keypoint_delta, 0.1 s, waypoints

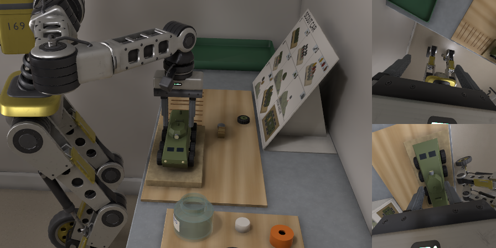R -10 545 969, 0 100 -1, -100 0 7, 50. L -112 320 1489, 0 100 0, 16 0 -99, 110. Base. Camera 662, 1 50 87, 100 -1 0

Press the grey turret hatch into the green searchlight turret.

R508491509501501502501501502 L500500500 B500500500
